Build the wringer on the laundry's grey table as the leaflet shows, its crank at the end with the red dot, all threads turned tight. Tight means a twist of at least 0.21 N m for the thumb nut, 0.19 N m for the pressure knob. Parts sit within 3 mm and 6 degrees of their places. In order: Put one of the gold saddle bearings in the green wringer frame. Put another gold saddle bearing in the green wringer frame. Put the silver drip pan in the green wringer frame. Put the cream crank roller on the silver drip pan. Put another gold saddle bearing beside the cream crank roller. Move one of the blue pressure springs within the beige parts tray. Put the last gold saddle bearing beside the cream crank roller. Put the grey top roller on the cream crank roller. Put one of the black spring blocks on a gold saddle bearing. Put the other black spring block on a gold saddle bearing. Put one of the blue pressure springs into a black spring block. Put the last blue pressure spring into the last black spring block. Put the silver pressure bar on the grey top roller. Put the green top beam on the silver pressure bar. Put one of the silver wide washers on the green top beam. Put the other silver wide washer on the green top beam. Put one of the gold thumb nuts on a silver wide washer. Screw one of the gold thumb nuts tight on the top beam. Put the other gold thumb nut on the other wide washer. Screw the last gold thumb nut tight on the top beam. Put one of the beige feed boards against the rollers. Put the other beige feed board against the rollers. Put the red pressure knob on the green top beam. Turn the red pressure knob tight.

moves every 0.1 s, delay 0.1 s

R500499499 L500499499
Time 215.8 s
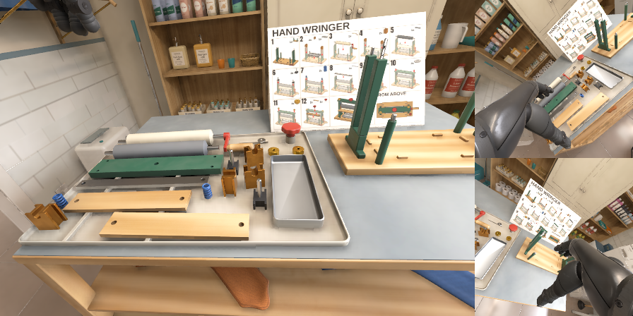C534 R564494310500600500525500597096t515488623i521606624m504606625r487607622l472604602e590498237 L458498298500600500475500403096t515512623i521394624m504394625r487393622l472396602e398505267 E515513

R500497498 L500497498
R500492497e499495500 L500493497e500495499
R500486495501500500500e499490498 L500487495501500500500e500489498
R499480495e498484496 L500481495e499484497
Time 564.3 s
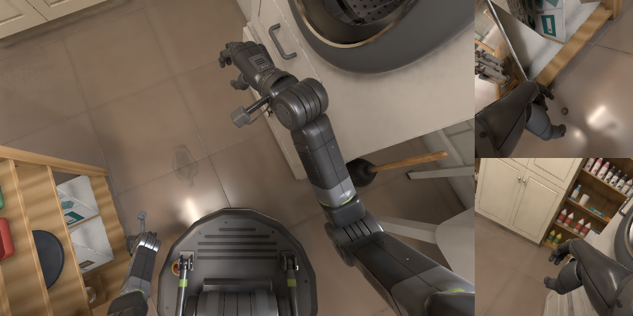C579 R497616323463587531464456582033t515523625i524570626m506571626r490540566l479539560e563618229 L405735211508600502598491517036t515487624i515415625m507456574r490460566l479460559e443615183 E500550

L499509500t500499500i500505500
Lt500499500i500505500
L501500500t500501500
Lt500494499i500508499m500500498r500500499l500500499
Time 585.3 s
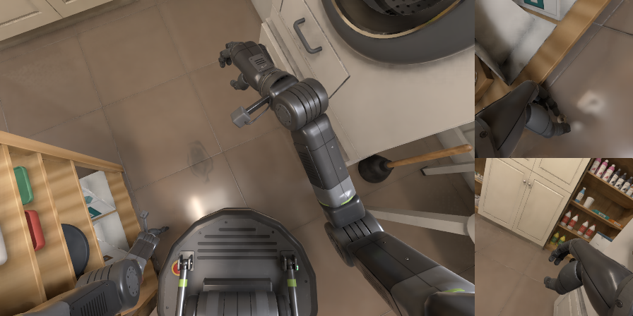C579 R497616323462587531464456582033t515523625i524570626m506571626r490540566l479539560e563618229 L414748213534594507593466516017t524491626i520461614m506456574r490460567l478461560e436619203 E500550

Lt501493500
L501498499t502492500
hold
hold
hold
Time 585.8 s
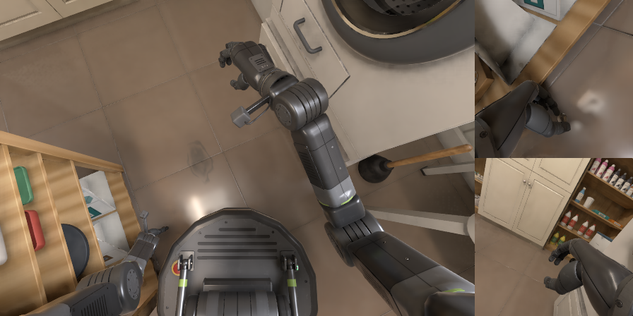C579 R497616323462587531464456582033t515523625i524570626m506571626r490540566l479539560e563618229 L414748213534594507592466516015t525489626i520460615m506456574r490460567l478461560e436619202 E500550

hold
L500498499
hold
hold
Lt499494500
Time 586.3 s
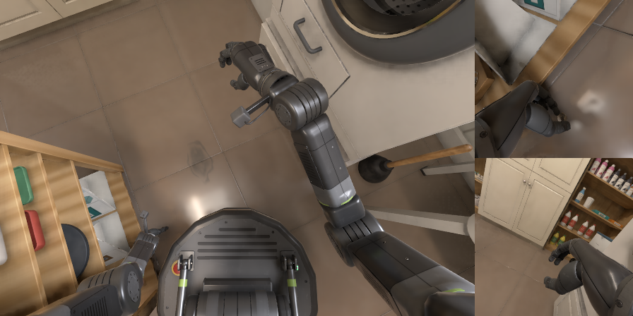C579 R497616323462587531464456582033t515523625i524570626m506571626r490540566l479539560e563618229 L414748213534594506592466516015t525487626i520459616m506456574r490460567l478461560e437619201 E500550

L499498499t499493500i500499501
Lt498493500
L500498499t499493500i500499501
hold
Lt501493500
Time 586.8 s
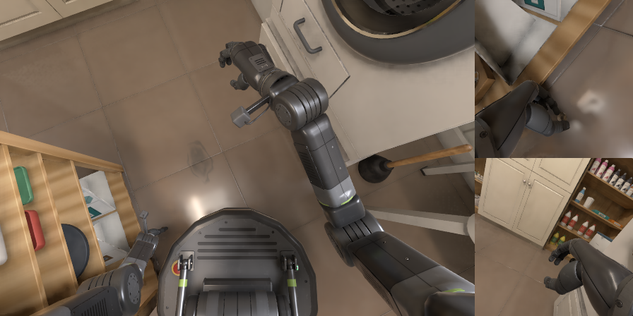C579 R497616323462587531464456582033t515523625i524570626m506571626r490540566l479539560e563618229 L414747213534594506593466516013t524485626i520458617m506456574r490460567l478461560e437619199 E500550

hold
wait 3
L500498499
hold
hold
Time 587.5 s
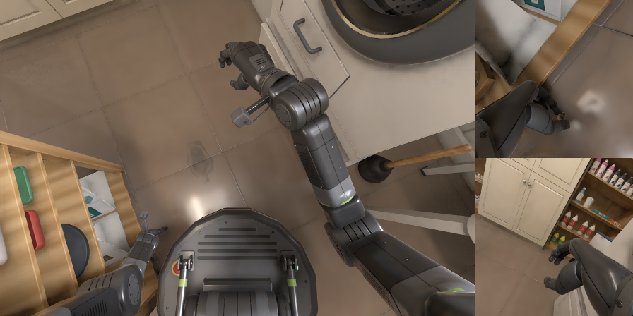C579 R497616323462587531464456582033t515523625i524570626m506571626r490540566l479539560e563618229 L414747213534594506593466516013t525485626i520457617m506456574r490460567l478461560e437619199 E500550

hold
L500498500t500493499i500500501
Li500499501
L500498500t500493500
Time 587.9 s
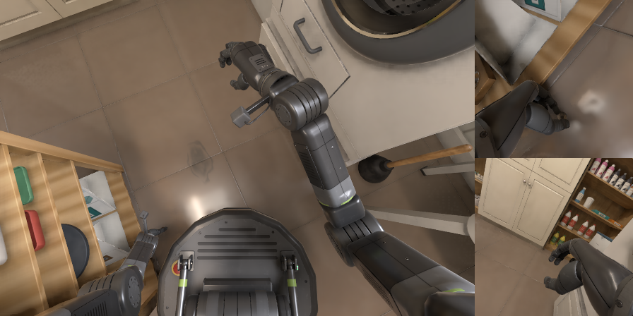C579 R497616323462587531464456582033t515523625i524570626m506571626r490540566l479539560e563618229 L414747213534594506593466516011t525482626i520456618m506456574r490460567l478461560e437618198 E500550

hold
L500498500t500495500
hold
L500498500t501496500
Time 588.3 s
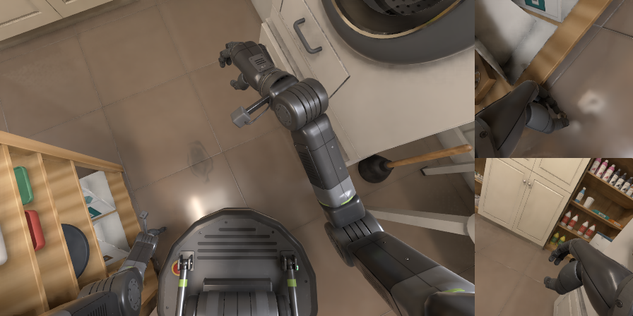C579 R497616323462587531464456582033t515523625i524570626m506571626r490540566l479539560e563618229 L414746213534594506593466516010t525480627i520455619m506456574r490460567l478461560e437618197 E500550

L500498500i500500501
Lt502498500
L500498500t502497499i500499500
Li500498500
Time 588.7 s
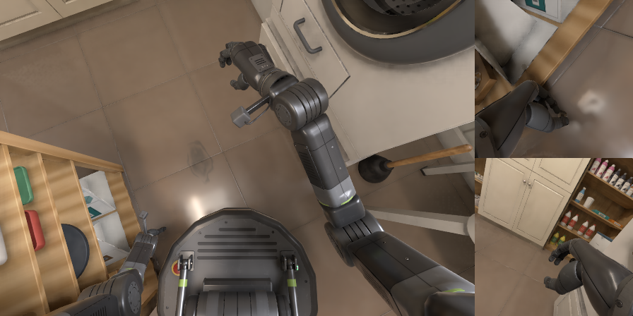C579 R497616323462587531464456582033t515523625i524570626m506571626r490540566l479539560e563618229 L414746213534594506593466516008t526478627i520454620m506456574r490460567l478461560e438618196 E500550

hold
Lt499499500i500499501
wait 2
Lt499500500i500499500
Lt494506500i500499500
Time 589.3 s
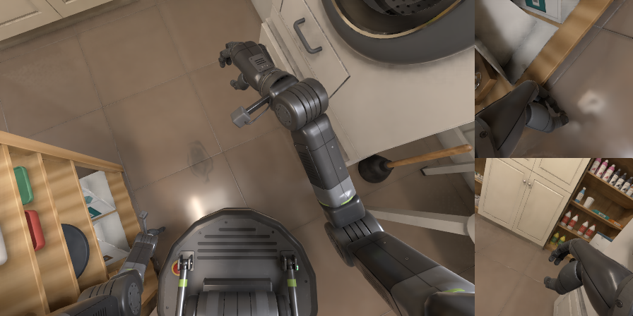C579 R497616323462587531464456582033t515523625i524570626m506571626r490540566l479539560e563618229 L414746213534594506593466516006t527476626i520453620m506456574r490460567l478461560e438618196 E500550

Lt494509500i500499500
Lt496510500i500501500
Lt500510499
Lt501509499
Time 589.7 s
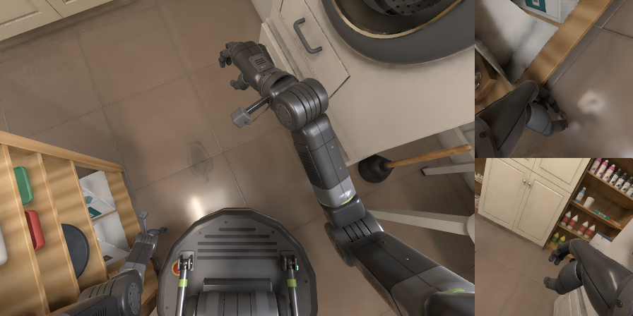C579 R497616323463587531464456582033t515523625i524570626m506571626r490540566l479539560e563618229 L414746213534594506593466516015t521485626i520453620m506456574r490460567l478461560e438618196 E500550

Lt501509499
Lt499504499
Lt498499499i500499500
Lt498496500
Lt499496500
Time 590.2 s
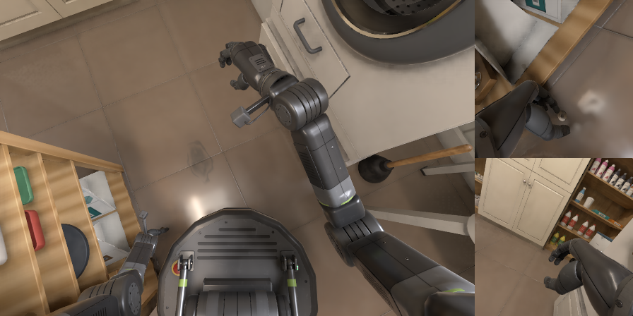C579 R497616323463587531464456582033t515523625i524570626m506571626r490540566l479539560e563618229 L414746213534594506593466516022t521492624i520453620m506456574r490460567l478461560e438618196 E500550

Lt500497500
Lt500498500
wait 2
L498498499
L497496499
L497493499
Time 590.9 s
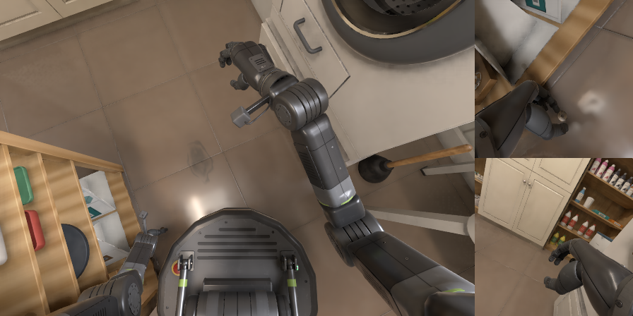C579 R497616323463587531464456582033t515523625i524570626m506571626r490540566l479539560e563618229 L414746213534594506593466516019t520489625i520452620m506456574r490460567l478461560e438618195 E500550

L498491500t500499500
L497490499499500503500
L495489498499500507500
L491489497498500512500
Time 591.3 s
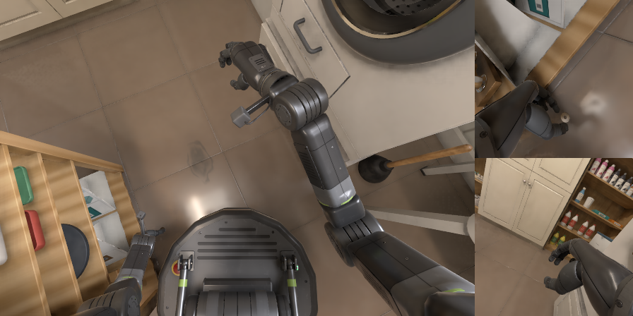C579 R497616323462587531464456582033t515523625i524570626m506571626r490540566l479539560e563618229 L413743212531595505593468516018t520488625i520452620m506456574r490460567l478461560e438617190 E500550

L488490497497500515500
L487492497497500517500
L488493497498500517500
L492495498499500511500
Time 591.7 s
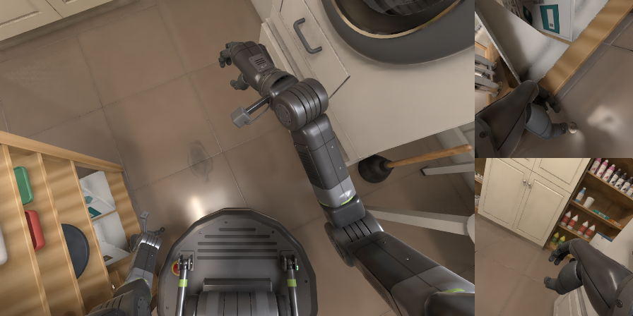C579 R497616323463587531464456582033t515523625i524570626m506571626r490540566l479539560e563618229 L407739211512599502598488517018t520488625i520452620m506456574r490460567l478461560e444617189 E500550

L496497500
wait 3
Li500501500
hold
hold
Li501500501
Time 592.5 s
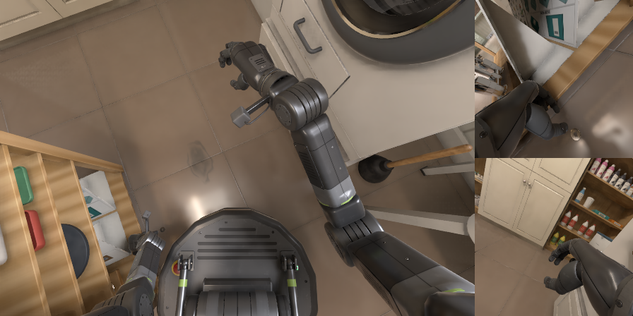C579 R497616323462587531464456582033t515523625i524570626m506571626r490540566l479539560e563618229 L405739210506600501598494517019t520488625i520452622m506456574r490460567l478461560e445617190 E500550

hold
Li500499501
Li500498501
Li500498501
hold
Li500499501
Li500499501
Li500499501
Li500498501
Li500498501 B501496500
B504486500
L500498500500500501500i500499501 B507476500
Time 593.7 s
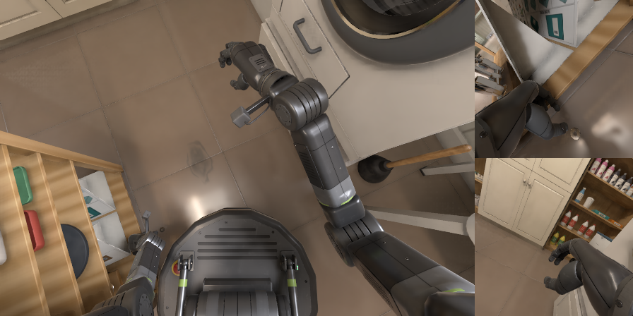C579 R497616323463588531464456582033t515523625i524570626m506571626r490540566l479539560e563618229 L406739211506600501598494517020t520488625i521448624m506456574r490460567l478461560e445617190 E500550

Li500499501 B508475499
Li500498501 B505484499
hold
hold
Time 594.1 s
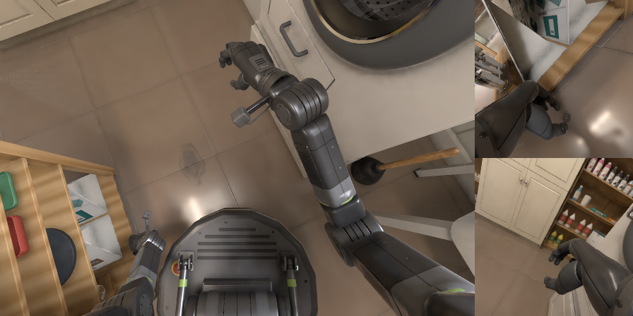C579 R496616323462587531464456582033t515523625i524570626m506571626r490540566l479539560e561617228 L404738210505600501598495517021t520488625i521447625m506456574r490460567l478461560e444617190 E500550

hold
hold
hold
hold
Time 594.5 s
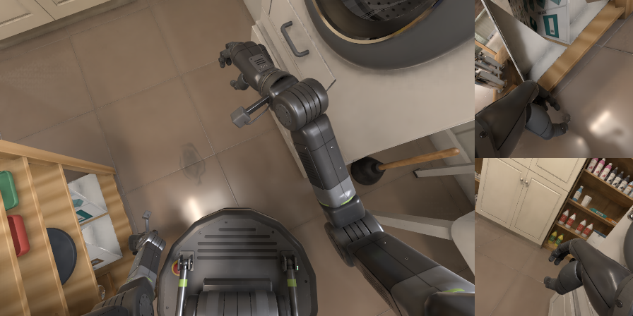C579 R497616323462587531464456582033t515523625i524570626m506571626r490540566l479539560e563618229 L405739210505600501598495517021t520488625i521446625m506456574r490460567l478461560e445617190 E500550

hold
Lt499491500
hold
hold
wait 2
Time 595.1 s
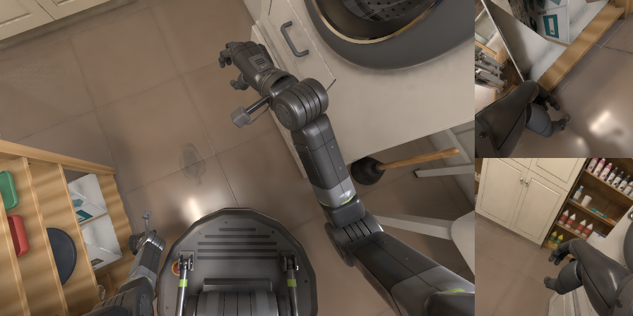C579 R497616323462587531464456582033t515523625i524570626m506571626r490540566l479539560e563618229 L405739210505600501598495517014t520480625i521446625m506456574r490460567l478461560e445617190 E500550

Lt500499500
hold
hold
hold
Li500502499
hold
Li500502499
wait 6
L501503500
L503508500
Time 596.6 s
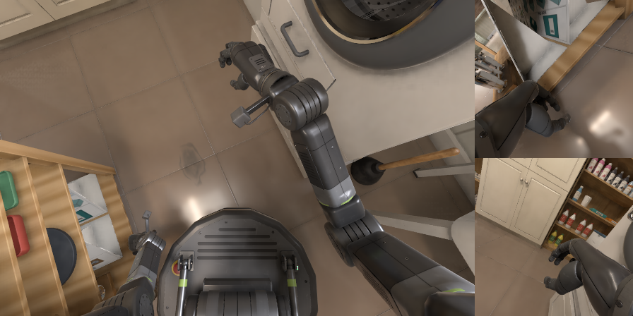C579 R497616323462587531464456582033t515523625i524570626m506571626r490540566l479539560e563618229 L405739210505600501598495517011t520478625i521448624m506456574r490460567l478461560e445617190 E500550

L504510500
L503509500500500499500
L502505500
L501502500
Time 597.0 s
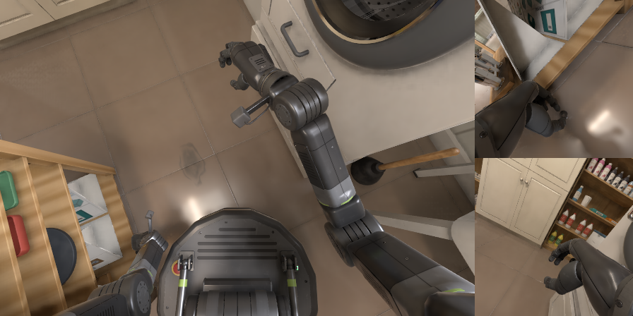C579 R497616323463587531464456582033t515523625i524570626m506571626r490540566l479539560e563618229 L407743210506600501598494517011t520478625i521448624m506456574r490460567l478461560e442619197 E500550

hold
hold
hold
L498500499
L496501499
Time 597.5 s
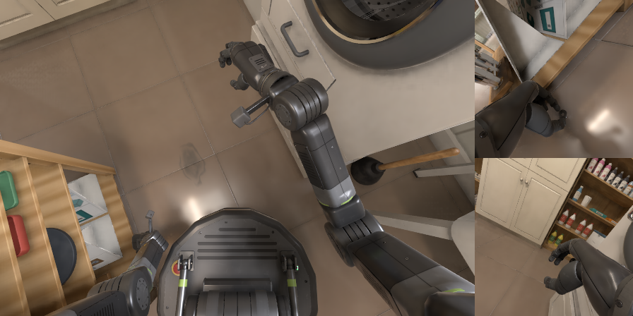C579 R497616323462587531464456582033t515523625i524570626m506571626r490540566l479539560e563618229 L407743210506600501598494517011t520478625i521448624m506456574r490460567l478461560e442619198 E500550

L497502499
L499502500
L501502500
L500502500
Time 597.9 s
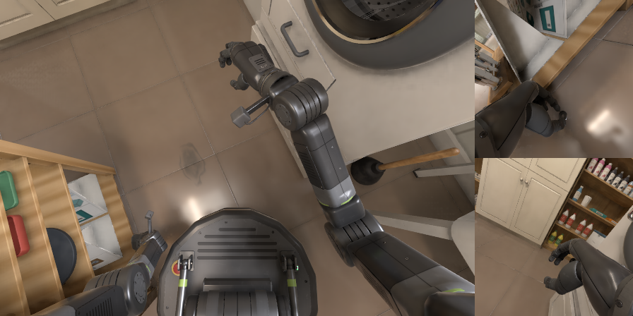C579 R497616323463587531464456582033t515523625i524570626m506571626r490540566l479539560e563618229 L406744210506600501598494517011t520478625i521448624m506456574r490460567l478461560e440619201 E500550

hold
hold
Lt500501500
hold
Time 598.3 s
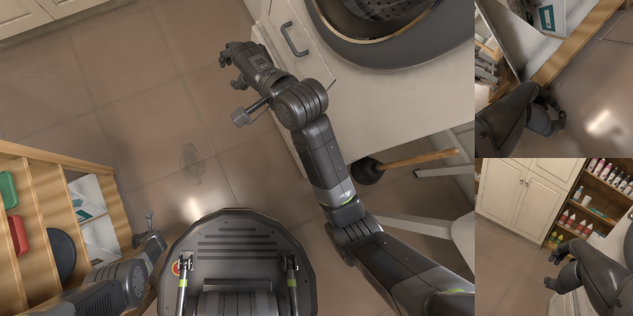C579 R497616323462587531464456582033t515523625i524570626m506571626r490540566l479539560e563618229 L406745210506600501598494517011t520478625i521448624m506456574r490460567l478461560e439619204 E500550

Lt501501500
Lt501499500
L500500500500500499500
Lt500499500i501499500
Lt499500500
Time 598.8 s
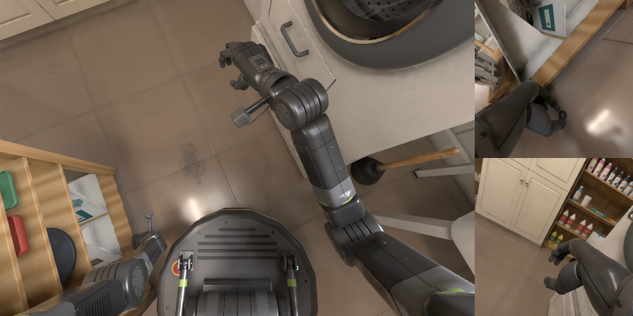C579 R497616323462587531464456582033t515523625i524570626m506571626r490540566l479539560e563618229 L406745210507600501598493517011t520478625i521449624m506456574r490460567l478461560e438619204 E500550

Lt500500501
Lt501500500i500499501
Lt501500500
Lt501495500
Lt498499501
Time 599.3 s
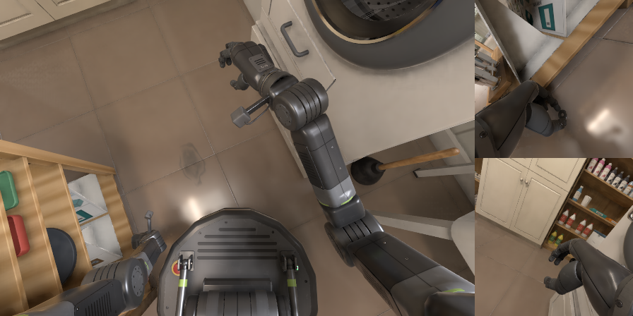C579 R497616323462587531464456582033t515523625i524570626m506571626r490540566l479539560e563618229 L406745210507600501598493517010t521478625i521449624m506456574r490460567l478461560e438619204 E500550

hold
Lt497501501
hold
hold
L501500500500500500500t498502500
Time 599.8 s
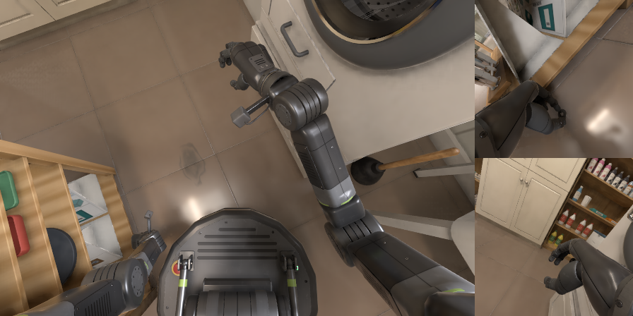C579 R497616323462587531464456582033t515523625i524570626m506571626r490540566l479539560e562618229 L405745210507600501598493517009t520477626i521449624m506456574r490460567l478461560e438619204 E500550

Li501498501
hold
L502500500
hold
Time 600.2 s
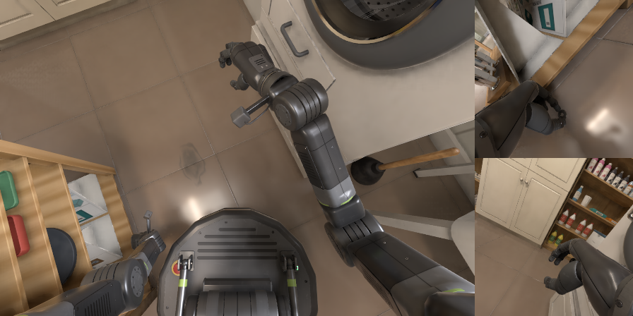C579 R497616323462587531464456582033t515523625i524570626m506571626r490540566l479539560e562618229 L405745210507600501598492518009t520478626i521450624m506456574r490460567l478461560e438619204 E500550

hold
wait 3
L502499500
hold
hold
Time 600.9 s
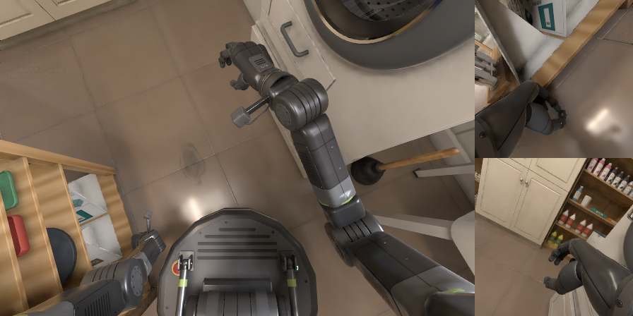C579 R497616323462587531464456582033t515523625i524570626m506571626r490540566l479539560e562618229 L405745210507600501598492518009t520478626i522450624m506456574r490460567l478461560e438619203 E500550

L502499500t500501500
hold
hold
Li500499500
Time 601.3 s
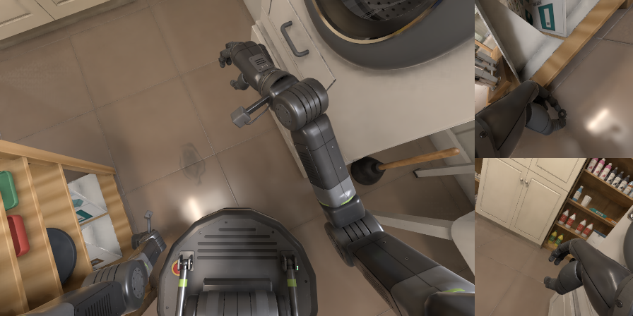C579 R497616323462587531464456582033t515523625i524570626m506571626r490540566l479539560e563618229 L406745210507600501598493518011t519479626i522449624m506456574r490460567l478461560e439619203 E500550

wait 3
L501499500500500499500
L500499500500500498500
hold
L500499500501500499500
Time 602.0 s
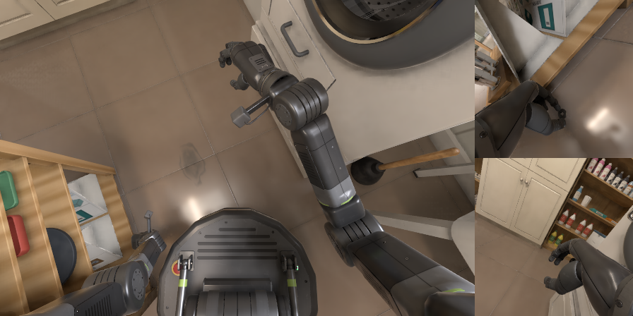C579 R497616323462587531464456582033t515523625i524570626m506571626r490540566l479539560e563618229 L406745210508600501598492517011t519479626i522448624m506456574r490460567l478461560e439619202 E500550

hold
hold
Lt500493499i500499500
Lt499495500
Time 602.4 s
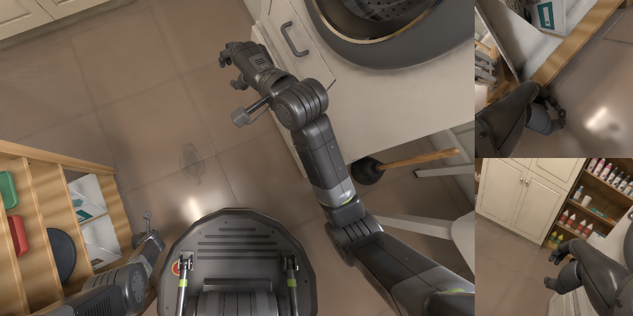C579 R497616323462587531464456582033t515523625i524570626m506571626r490540566l479539560e563618229 L406745210509600502598491517011t519479626i522448624m506456574r490460567l478461560e439619201 E500550

Lt499495500
Lt499496500
Lt499495500
Lt501494500
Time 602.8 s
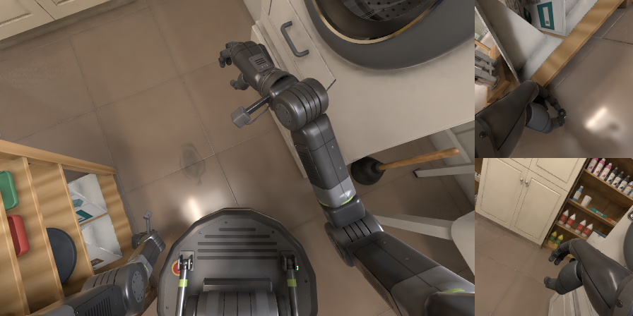C579 R497616323462587531464456582033t515523625i524570626m506571626r490540566l479539560e563618229 L406745210509600502598491517006t518473626i522447624m506456574r490460567l478461560e439619201 E500550

Lt501494499
Lt502492499
hold
Lt502492498i500499500
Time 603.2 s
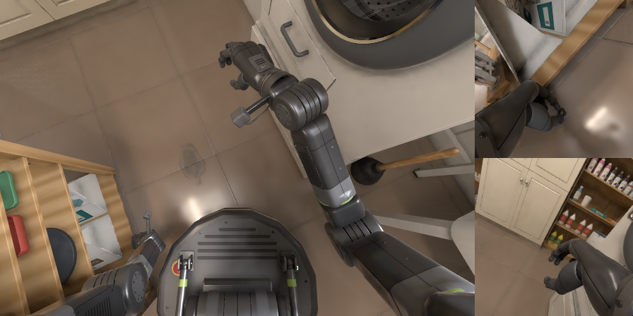C579 R497616323462587531464456582033t515523625i524570626m506571626r490540566l479539560e563618229 L406745210509600502598491517002t518469626i522447624m506456574r490460567l478461560e439619201 E500550

Lt502492498
hold
hold
hold
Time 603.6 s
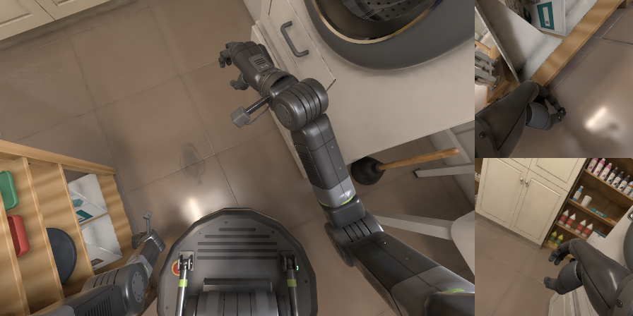C579 R497616323462587531464456582033t515523625i524570626m506571626r490540566l479539560e563618229 L406744210509600502598491517000t519465625i522446624m506456574r490460567l478461560e439619201 E500550

L499498500
hold
L500498499
L500498499t499496500
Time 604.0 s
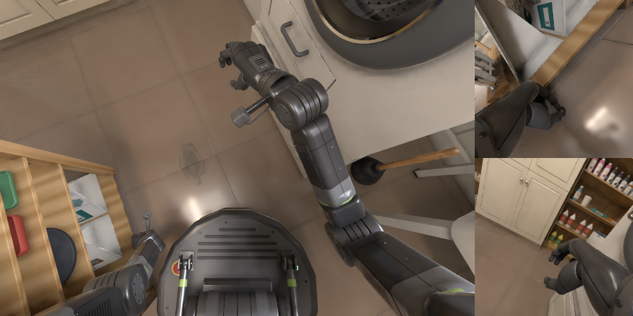C579 R497616323463587531464456582033t515523625i524570626m506571626r490540566l479539560e563618229 L406744210509600502598491517000t520463625i522445625m506456574r490460567l478461560e439619200 E500550

L500497499t500497500
L500496501t501497500i500501500
L500495500t501494499
L500494500t501493498i500500499
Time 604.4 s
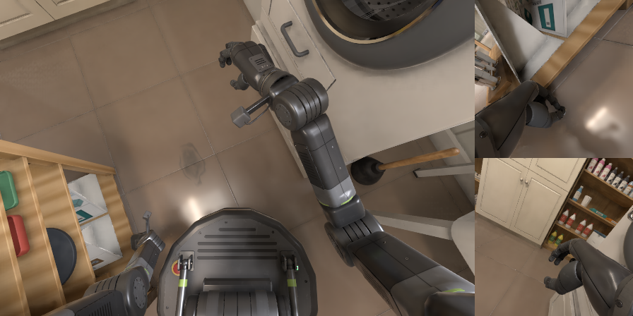C579 R497616323463587531464456582033t515523625i524570626m506571626r490540566l479539560e563618229 L406743210509600502598491517000t520461625i522444625m506456574r490460567l478461560e440619198 E500550

L500493499t501495499i500500499
L500492501
L500491500
L500490500
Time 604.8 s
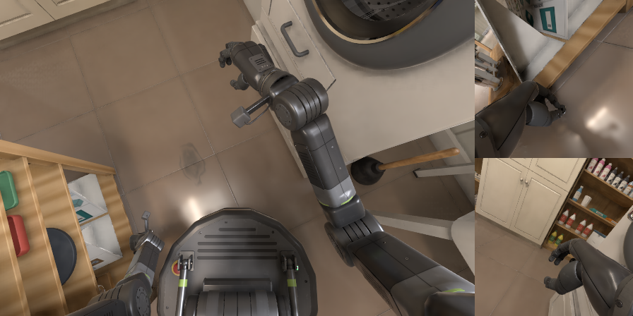C579 R497616323462587531464456582033t515523625i524570626m506571626r490540566l479539560e563618229 L406741210509600502598491517000t520459625i522441625m506456574r490460567l478461560e443618193 E500550

L500490499
L500491500
L500492500e499497489
hold
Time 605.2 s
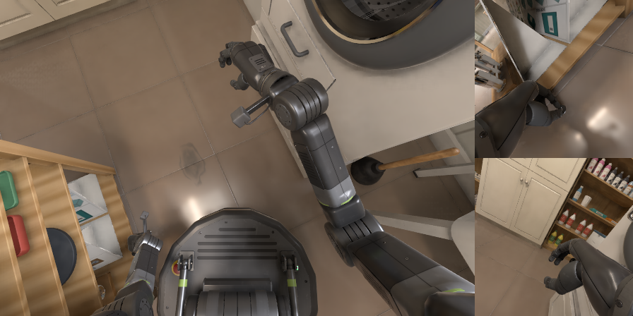C579 R497616323462587531464456582033t515523625i524570626m506571626r490540566l479539560e563618229 L406738210509600502598491517000t520459625i522441625m506456574r490460567l478461560e445617188 E500550

hold
hold
L500499500
hold
L500493500
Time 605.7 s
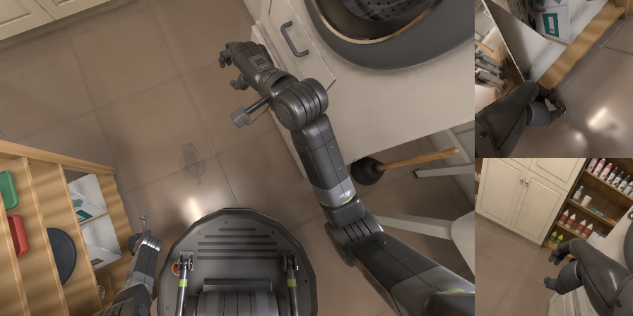C579 R497616323462587531464456582033t515523625i524570626m506571626r490540566l479539560e563618229 L406737210509600502598491517000t520459625i522441625m506456574r490460567l478461560e445616186 E500550

L500483500e500493479
L500474499e497488468
L500471499e493486467
L500470500e491485470
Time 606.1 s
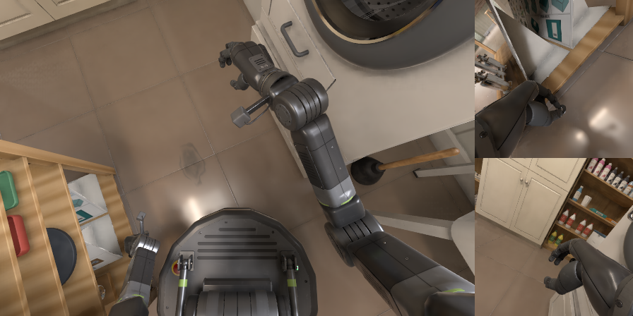C579 R497616323462587531464456582033t515523625i524570626m506571626r490540566l479539560e563618229 L406730210509600502598491517000t520458625i522441625m506456574r490460567l478461560e445613179 E500550

L500470500e488485473
L501470500e486485475
L500471500e483485477
L500477500e486488483
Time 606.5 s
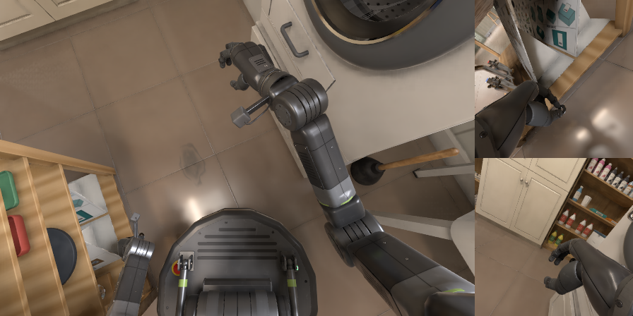C579 R497616323462587531464456582033t515523625i524570626m506571626r490540566l479539560e563618229 L406719210509600502598491517000t520458625i522441625m506456574r490460567l478461560e441608168 E500550

L500488500
hold
hold
hold
hold
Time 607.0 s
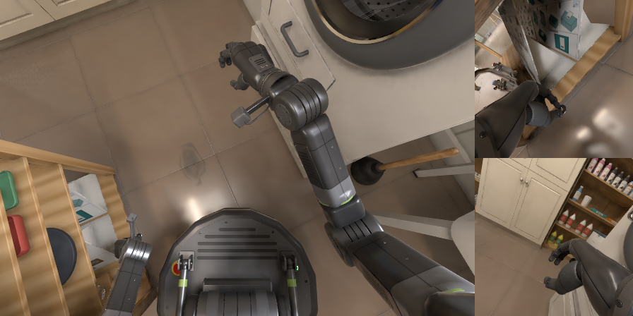C579 R497616323463587531464456582033t515523625i524570626m506571626r490540566l479539560e563618229 L406714210509600502598491517000t520458625i522441625m506456574r490460567l478461560e437604164 E500550

B495498500
B486494500
L500498499 B475488500
B465483500
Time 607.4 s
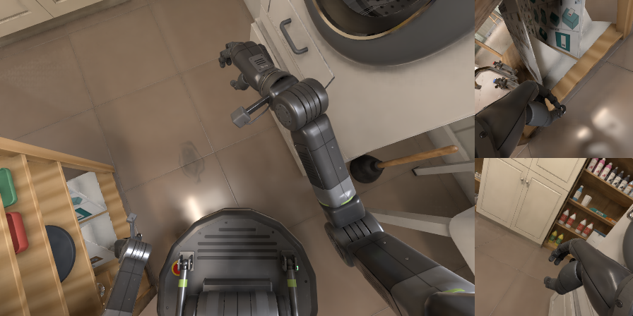C579 R497616323463588531464456582033t515523625i524570626m506571626r490540566l479539560e563617228 L406714210509600502598491517000t520458625i522441625m506456574r490460567l478461560e438604163 E500550

B457479500
B449476500
B443473500
B439471499
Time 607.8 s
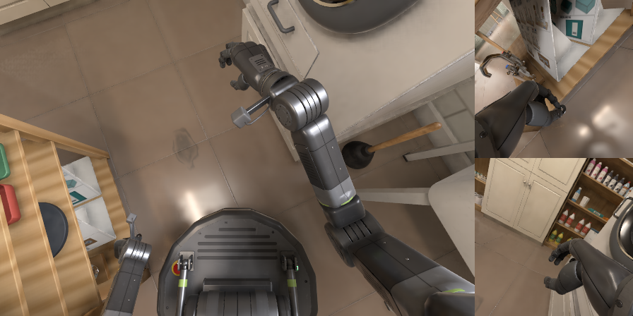C579 R497616323463588531464456582033t515523625i524570626m506571626r490540566l479539560e563618228 L406714210509600502598491517000t520458625i522441625m506456574r490460567l478461560e437604163 E500550

B437470499
B436470500
B436470500
B439471500
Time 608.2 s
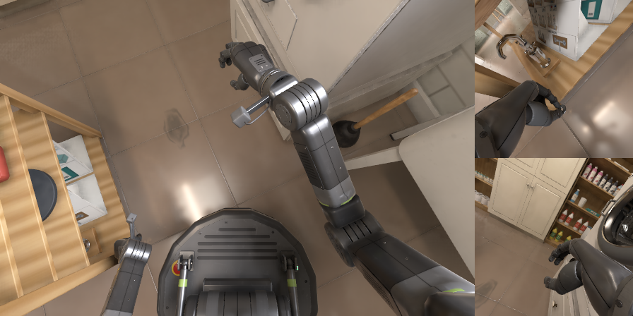C579 R497616323463587531464456582033t515523625i524570626m506571626r490540566l479539560e561618232 L406714210509600502598491517000t520458625i522441625m506456574r490460567l478461560e436604167 E500550

B445474500
B450477500
B458480500
B467484500
